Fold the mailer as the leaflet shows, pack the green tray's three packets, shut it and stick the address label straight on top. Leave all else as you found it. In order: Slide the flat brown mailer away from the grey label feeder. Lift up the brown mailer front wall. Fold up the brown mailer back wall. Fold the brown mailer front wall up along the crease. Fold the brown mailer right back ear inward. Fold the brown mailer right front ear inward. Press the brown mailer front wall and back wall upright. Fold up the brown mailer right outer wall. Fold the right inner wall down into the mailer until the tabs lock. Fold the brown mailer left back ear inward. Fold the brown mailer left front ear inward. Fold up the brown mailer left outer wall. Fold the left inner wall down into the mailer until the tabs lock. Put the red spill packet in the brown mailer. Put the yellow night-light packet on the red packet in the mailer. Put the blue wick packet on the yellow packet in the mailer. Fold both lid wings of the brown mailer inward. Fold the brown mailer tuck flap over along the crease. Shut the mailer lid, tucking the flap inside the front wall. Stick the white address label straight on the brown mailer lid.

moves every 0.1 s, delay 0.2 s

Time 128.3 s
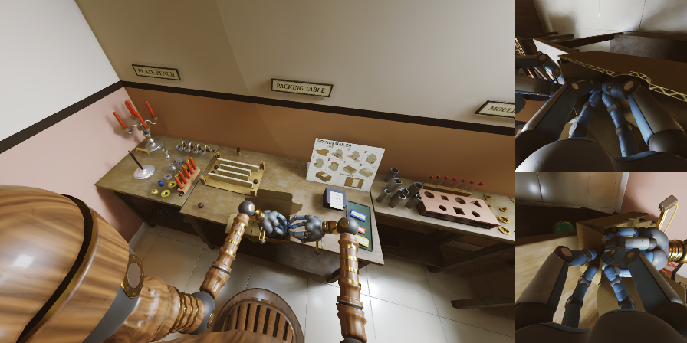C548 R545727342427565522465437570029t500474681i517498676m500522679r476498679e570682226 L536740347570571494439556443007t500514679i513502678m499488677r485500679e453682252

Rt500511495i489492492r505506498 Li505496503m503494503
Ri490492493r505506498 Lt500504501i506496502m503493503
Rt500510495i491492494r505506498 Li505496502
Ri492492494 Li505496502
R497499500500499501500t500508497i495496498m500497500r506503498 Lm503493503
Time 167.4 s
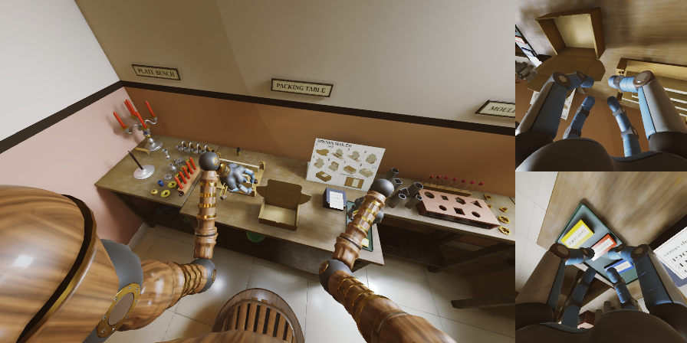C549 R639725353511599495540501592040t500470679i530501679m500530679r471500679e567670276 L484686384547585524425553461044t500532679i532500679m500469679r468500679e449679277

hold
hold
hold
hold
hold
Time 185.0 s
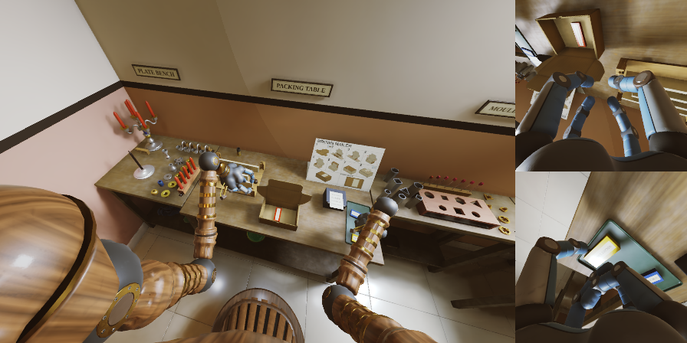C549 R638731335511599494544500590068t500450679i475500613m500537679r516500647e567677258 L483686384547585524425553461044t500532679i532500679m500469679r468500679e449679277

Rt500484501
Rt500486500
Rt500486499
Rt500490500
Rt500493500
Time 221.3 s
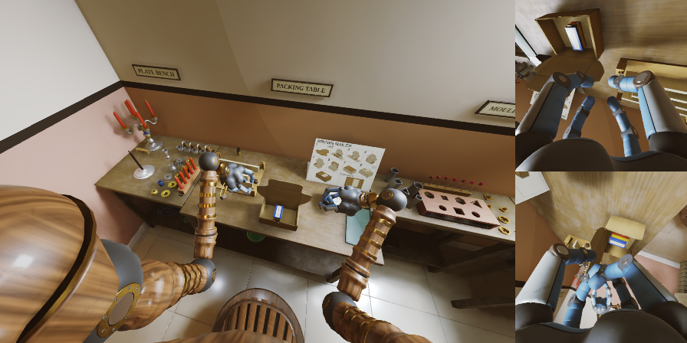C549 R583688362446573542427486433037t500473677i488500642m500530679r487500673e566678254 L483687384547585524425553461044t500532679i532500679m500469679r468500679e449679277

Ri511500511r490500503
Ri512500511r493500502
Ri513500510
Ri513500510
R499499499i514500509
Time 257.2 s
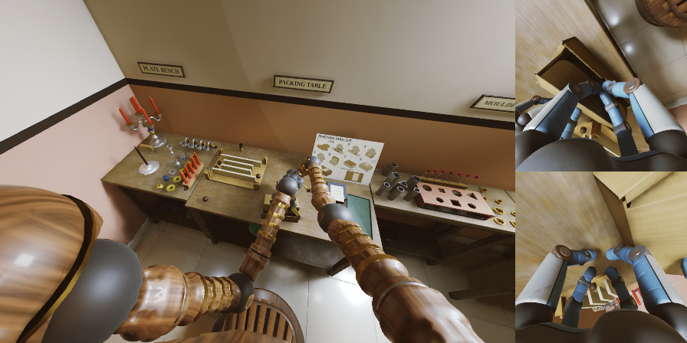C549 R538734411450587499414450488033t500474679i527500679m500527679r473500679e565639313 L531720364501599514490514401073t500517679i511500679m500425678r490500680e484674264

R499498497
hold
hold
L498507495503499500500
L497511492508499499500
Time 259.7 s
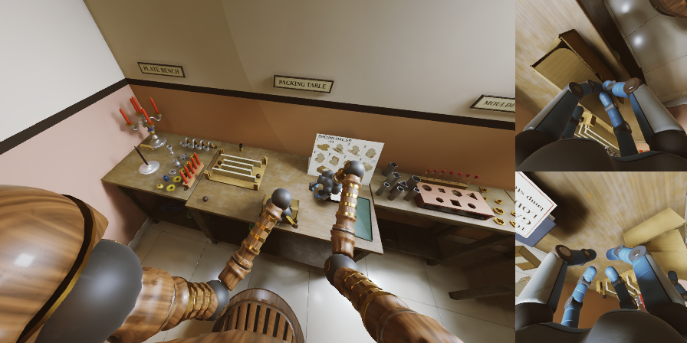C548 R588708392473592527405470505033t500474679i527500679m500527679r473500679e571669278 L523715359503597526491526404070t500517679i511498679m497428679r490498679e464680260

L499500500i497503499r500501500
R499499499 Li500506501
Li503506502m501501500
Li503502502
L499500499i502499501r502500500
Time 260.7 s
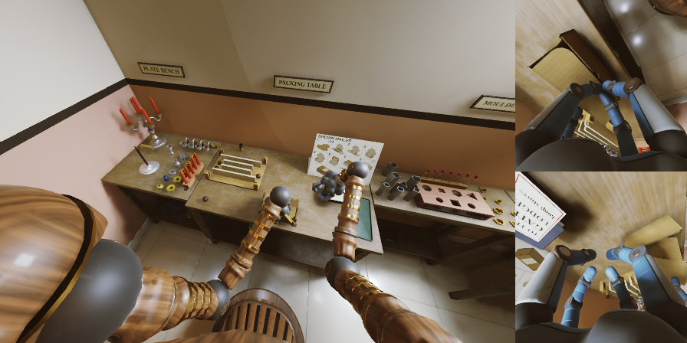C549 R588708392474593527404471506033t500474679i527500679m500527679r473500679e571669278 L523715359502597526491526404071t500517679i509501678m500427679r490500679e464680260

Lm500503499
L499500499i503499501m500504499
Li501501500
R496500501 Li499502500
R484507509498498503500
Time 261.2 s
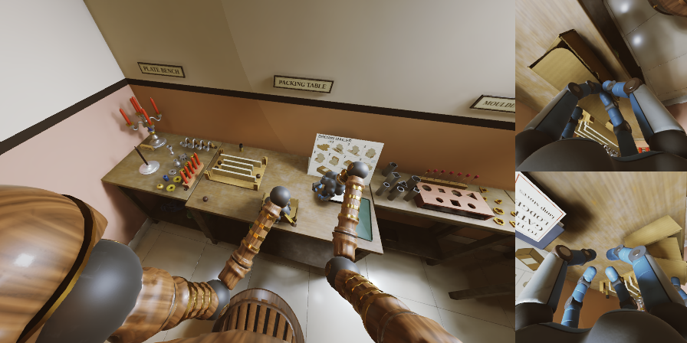C549 R588708392474593527404471506033t500474679i527500679m500527679r473500679e571669278 L523715359502597526491526404070t500517679i512499679m500428678r490500679e464680260

R471513517496496505500 Li496501499m500498501
R466516522496495506500 Li495500499m500497502
R465516523496495506500 Li495499498m499497502
R465516522495495506500 Lm500500501
R465516521496495506500 Li499498498m500502499
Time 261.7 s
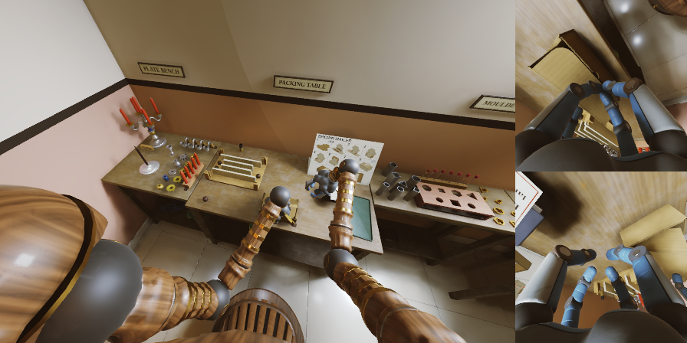C549 R576715399465592519407464502033t500474679i527500679m500527679r473500679e570663288 L523715359502597526491526404072t500517679i508501679m500426680r490500679e464680260

R464516521496495506500 Li501499500
R465516521496495506500 Li502500501
R467514519497496505500 Lm500502499
R470514515497496504500 Li503501501
R474512507498498503500 Li504501502m500501500
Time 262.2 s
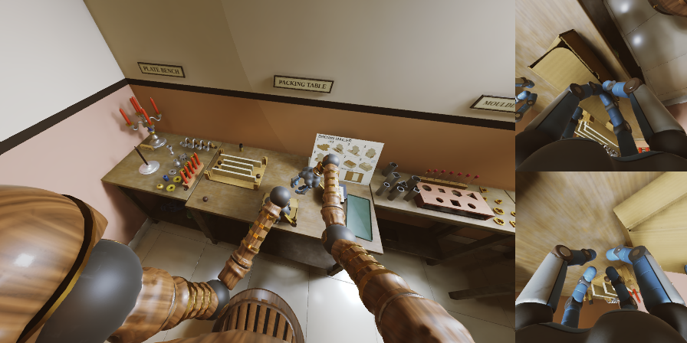C549 R556724410453588506412453497033t500474679i527500679m500527679r473500679e569648305 L523715359502597526491526404071t500517679i508500678m500427679r490500680e464680260

R479509499 Li505501502
R482508494501500500500 Li506500502m500499501
R484507493 Li505499502
R485507493
R485507493 Li499498501
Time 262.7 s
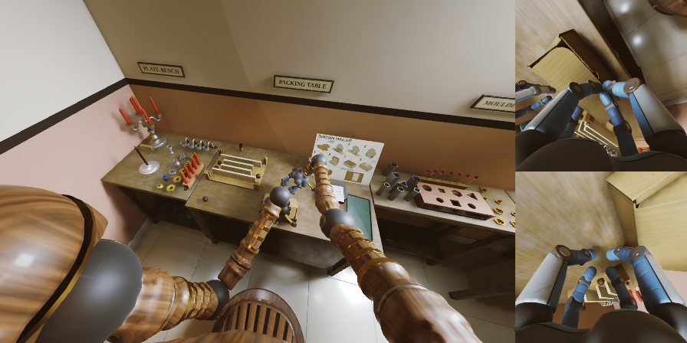C549 R543730412450587502413450495033t500474679i527500679m500527679r473500679e566644309 L523715359502597526491526404071t500517679i512501680m500427679r490500679e464680260

R489504493 L502503501501503500500i496497500m500501500
R495501492 L505506503502505499500i493497498
L507507504502506499500i493497497m500502499
R499500496 L507506503502507499500i497497497m500501499
L506506505501506499500i503498500r501500499
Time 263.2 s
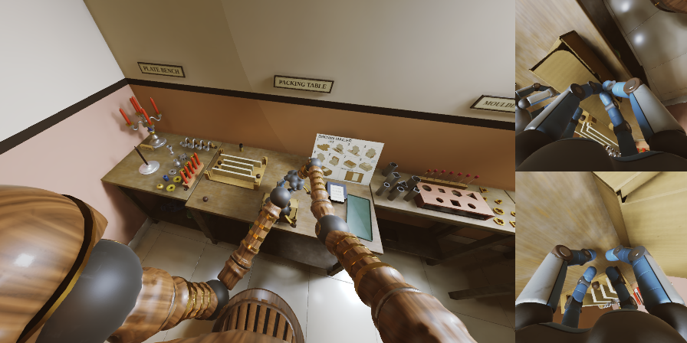C549 R538733409450587502413450495033t500474679i525500678m500527679r473500679e563648305 L524716360504596527486527405071t500517679i507500679m500427679r490500680e463680260

Ri503500501 L504508506499503500500i504500500
L503508507497501501500i506502502m500499501e524496501
Ri504500501 L502508507495500501500i508502504
L501508502494500501500i508502505m501499501r502498499
Ri505500501 L499508497494500502500i505500504m501501501r502497499
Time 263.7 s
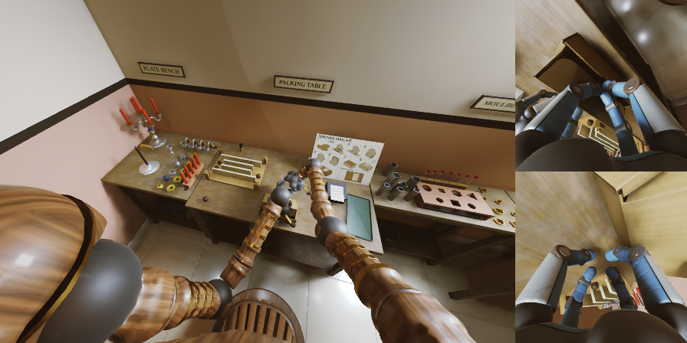C549 R538733409450587502413450495033t500474679i525500678m500527679r473500679e563648305 L527720363506597525479525405071t500517679i509501677m500427679r490501679e471679261

L498506496495500502500i502497503m501502501r502496499
Li497495500m502504501r502495499
Ri506500502 L499502499i491493495m502506500r502494498
hold
hold
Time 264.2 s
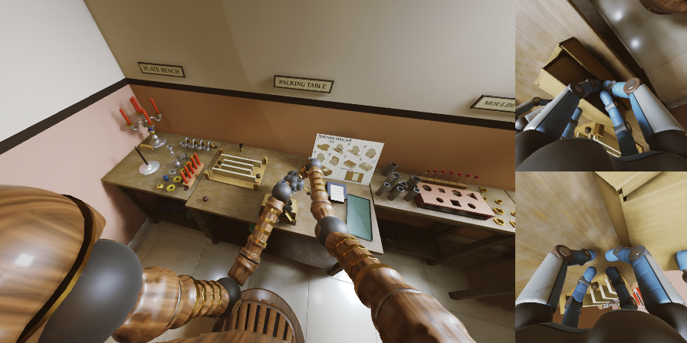C549 R538733409450587502413450495033t500474679i525500678m500527679r473500679e563648305 L527723363504598518479519404072t500517679i514501683m500425679r490500679e473678262

Ri506500502
Ri506500502
Ri507500502 L498504497499501500500
L497507494501501500500
Ri506501502 L496510491502501500500
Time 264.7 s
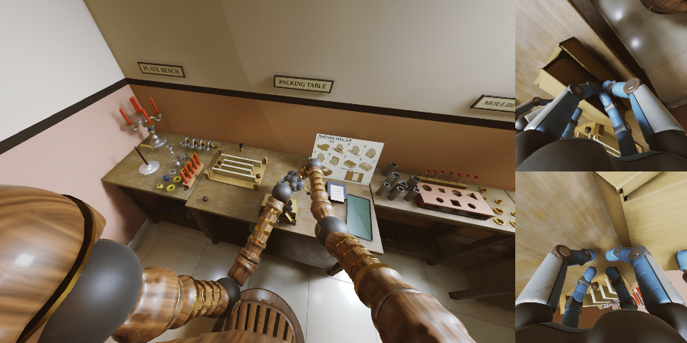C549 R538733409450587502413450495033t500474679i526500678m500527679r473500679e563648305 L527723363504598519479519404073t500517679i509499679m500425679r491498678e472678261

L495511490501501499500
L496512491500501499500
L497512493500500500500
Ri502500501 L497514493i504505501m499512500r499505502
Ri501500501 L497517494i506510503m498517500r500511502
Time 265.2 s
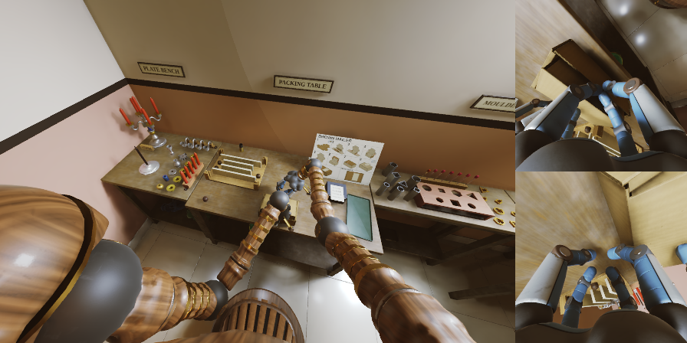C549 R538733408450587502413450495033t500474679i530500680m500527679r473500679e564648305 L526726359506597525478526406078t500517679i507496678m501420679r491496677e460681260

Ri500500501 L497518496i509512504r500512502
L498518497i512512506m497517500r497512503
Ri499500500 Li511512506m498517499r494512504
Ri498500499 Li510512505r491512505
hold
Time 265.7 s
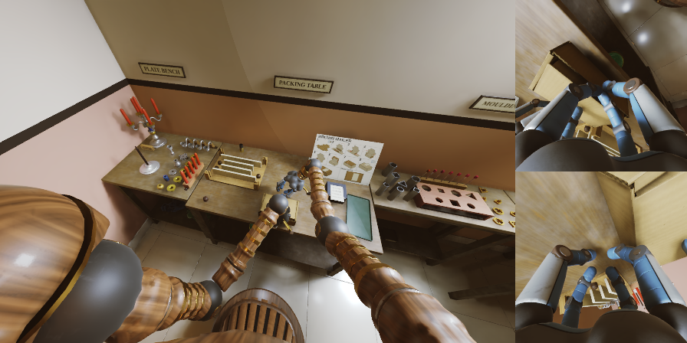C548 R538733409450587502413450495033t500474679i530500681m500527679r473500679e564648307 L526727359507596526479527406068t500517679i507499677m499430679r494500677e458681261

Ri498500499
hold
hold
hold
R501500501
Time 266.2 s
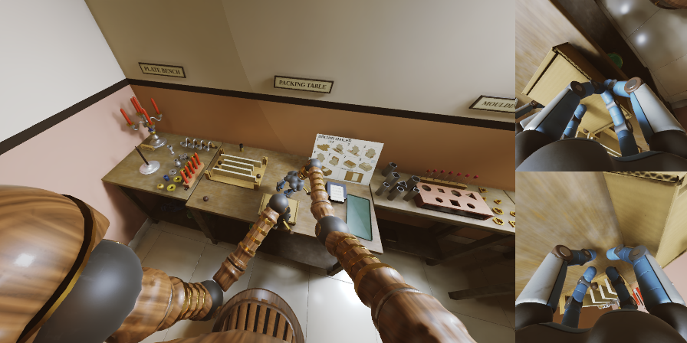C548 R539733409450587503413450495033t500474679i528500679m500527679r473500679e564648307 L526727359506597525478526406062t500520680i507506676m498439678r494506677e459681261

R501500502
hold
hold
hold
L499514500
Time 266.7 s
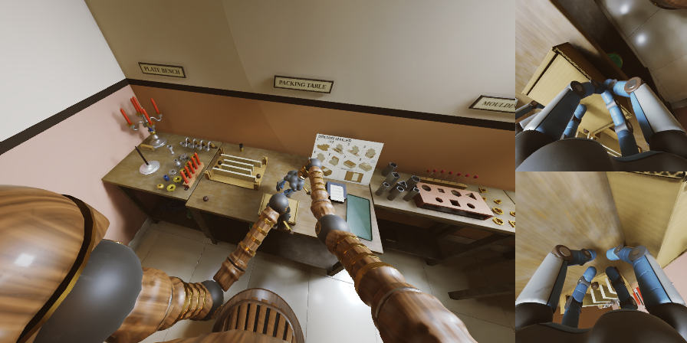C548 R539733410450587503413450495033t500474679i527500679m500527679r473500679e564647308 L526727359506597525478526406062t500521681i507506676m498439678r494506677e459681261

L499510500497500501500
L499507500496500501500
L499505499496500502500
R500499499 L499504500495500502500i502492503m502485501r496492502
L499504501493500502500i502488503m504483501r493488502
L499504502493500502500i502488503m506483501r492488502
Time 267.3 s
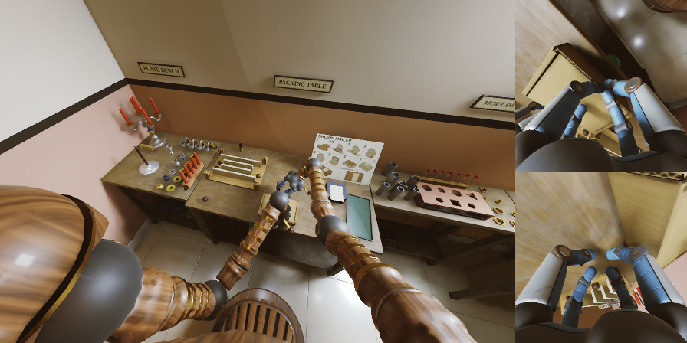C549 R539733409450587503413450495033t500474679i527500679m500527679r473500679e564648306 L526726358505598520478520405064t500520680i508504677m498438679r493504678e464680260

L499504503494500502500i506491503m501494499r491491502
L499503503494500502500i509500505m499502500r494500503
L499502503494500502500i513508506m498505500r496508504e527492505
L499501502494500503500i512512505r499512502
L500501501493500503500i510512504m499502500r500512502
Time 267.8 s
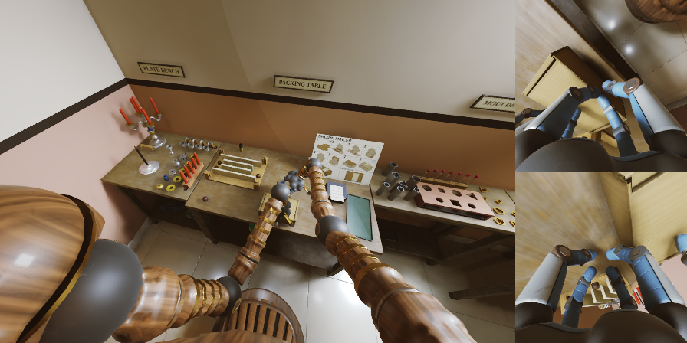C549 R539733409450587503413450495033t500474679i527500679m500527679r473500679e564648306 L526726359503600508477509403073t500517679i507494678m501425679r490494678e477677263

L499500500493500502500i510512503m499502500r499512502
L499499499493500502500i511511503m498501500r497509502
L499500498i508505503r498503501
Li497495499r499496499
Li493491498r500495499
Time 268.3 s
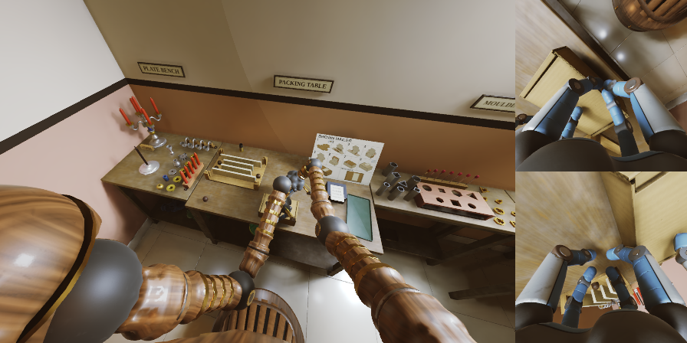C549 R538733409450587503413450495033t500474679i527500679m500527679r473500679e563648305 L526725360500600498477498403073t500519680i518510681m499427679r490506680e485674266

Li493493498m500502500r500496499
Lm501502501
Lm501503501
R499499498 Li498499499m502504501
R498499497
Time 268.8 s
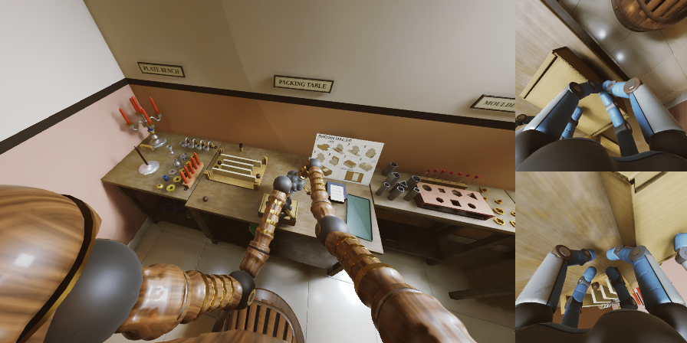C549 R538733409450587503413450495033t500474679i527500679m500527679r473500679e563648305 L526725360500600498477498403071t500517679i511501679m500427679r490500679e485674266

hold
Lm502504500
hold
Lm501504500
R506494499 L499502498497500501500
R517486501 L499503498496501501500m500504500
R526481498501501499500 L499503498496502501500
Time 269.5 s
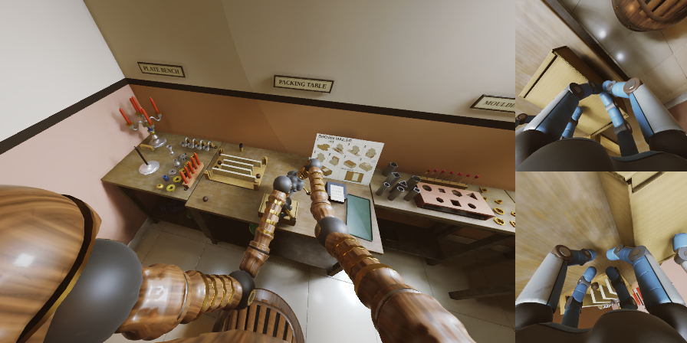C549 R538733408450587502413450495033t500474679i527500679m500527679r473500679e564649305 L526725360500600498477498403070t500517679i510500679m500428679r490500679e486673267

R531480490502504498500e504514485
R534481481502506496500 L498502497498500501500m501503501
R535481474503508494500 L498499496499500500500m502502502
R536482470504509493500 L498495497501500500500m502502502
R536482468504509494500 L499492498502500500500
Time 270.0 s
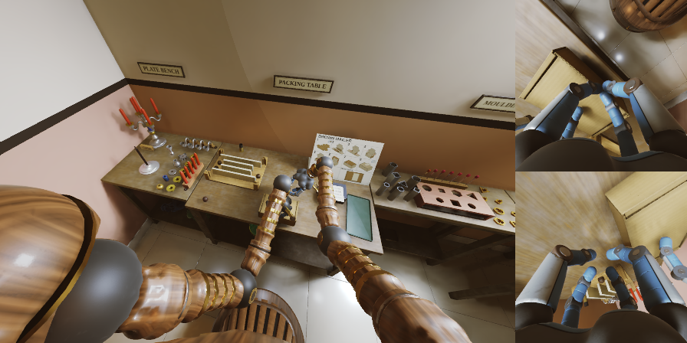C549 R555723404455589509411455500033t500474679i527500679m500527679r473500679e566659292 L526725360499600497476497403070t500517679i510500679m500428679r490500679e485673267

R537481468504509494500 L500492498502500499500m500499500
R538482469504509493500 Lm499498499
R537482469504509493500
R537482469504509493500
R531485474503508494500
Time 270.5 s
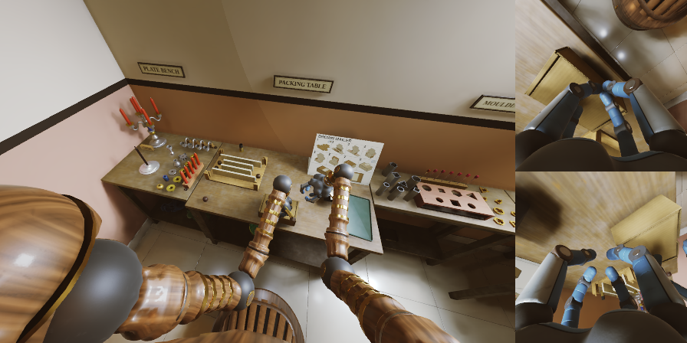C549 R576713389469592524407466512033t500474679i527500679m500527679r473500679e568672272 L526722359500600500476500403069t500517679i510500679m501428680r490500679e484674266

R516492485 L498499499
R504498496500501499500
hold
hold
hold
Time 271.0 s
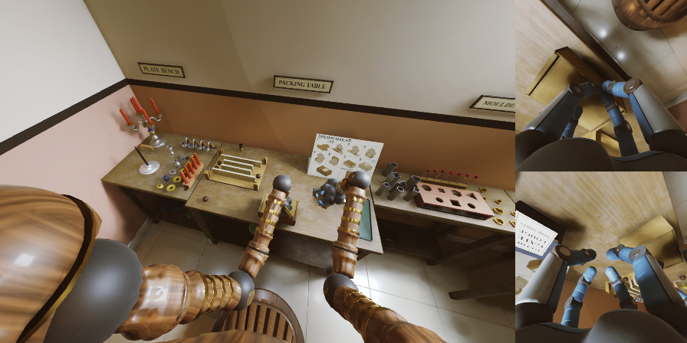C549 R587708381478593531406471520033t500474679i527500679m500527679r473500679e569674266 L526722360500600500476500403070t500517679i510500679m500428679r490500679e484674266

R502497497501507504500t500499499i500500499m500501500r499500500 L501494508501508497500t500498500i505500500m500501500r495500500
R505496495502514507500 L503488517501515494500m500507500
R507496495502515508500t500499500i501500500 L504486520501517492500t500498500m500512500
R507496497503515509500 L504487521501517492500m500512500
R507496496503516509500 L503487521501517493500m500512499
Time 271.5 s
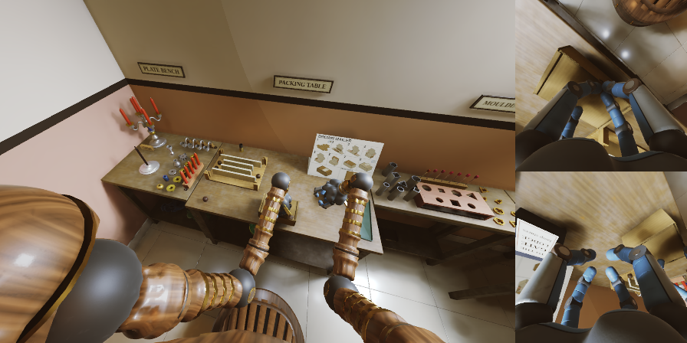C549 R589707380476591535412465532035t500473678i527500678m500527679r473500679e569675263 L527719365506600500462502408065t500516679i513500678m500432679r486500678e486673270

R506496496502516508500 L503486520500517492500m500513499
R506495496502515508500 L503487520500517492500m500512500
R506496496503515509500 L503487521501517492500m500512500e513488522
R507496496503515509500 L503487521501517492500m500512500
R506497496502515508500 L504486520501517493500m500512500
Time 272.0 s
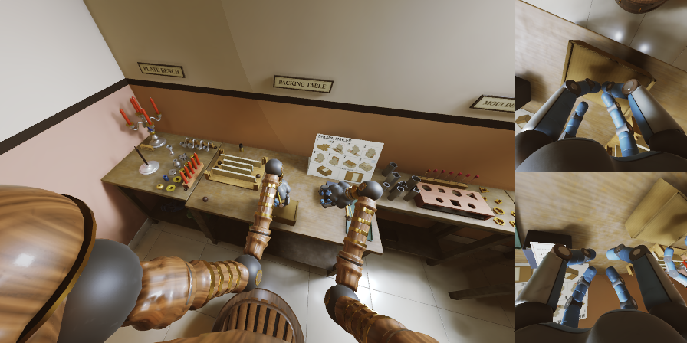C549 R593705379473585546432450553035t500473679i528500679m500527679r473500679e569678256 L529712376520598496434510425045t500515679i514500679m500451679r485500679e492667282

R506498496502515508500 L503486520501517493500m500512500
R506497496503516508500 L503487521501517492500m500512500
R506498495503516508500 L503487521501517492500m500512500
R506498496503515509500 L503487519501516493500m500513500
R506499496503515509500 L502492511501510496500m500513500
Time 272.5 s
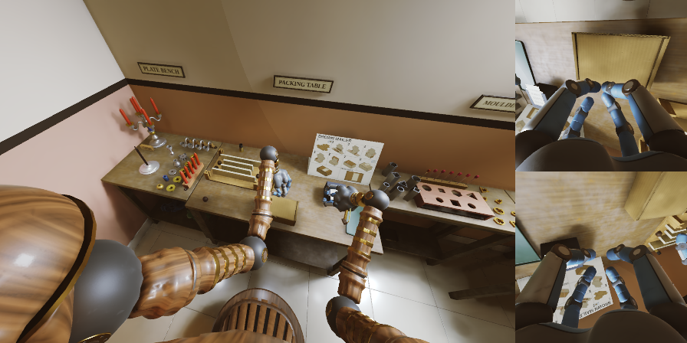C549 R597704377476578557460438568035t500473679i528500679m500527679r473500679e568680247 L532705388531594489416522451027t500515679i514500679m500469679r485500679e495660296

R506500496503515508500 L500497503t500498499i498500499m500502498r502500499
R506500495502515508500 Lt500500499i501500500m500507499r500499500
R506499496503516508500 Lt500501500i501500500
R505501496503516508500 Lt500501501r499500501
R505501496503515508500
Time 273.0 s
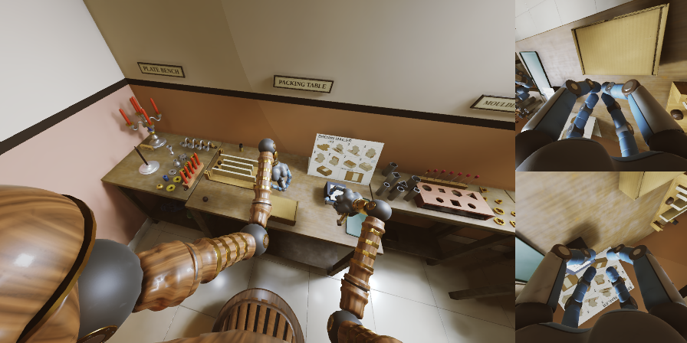C549 R602703376481572567492431572035t500473679i528500679m500527679r473500679e568681239 L533702392534593485411527462014t500514678i514500678m500481679r486500678e496657301

R505501496502515508500
R505501497502515509500
R506502497503515509500
R506502496503516508500
R505503496503516508500
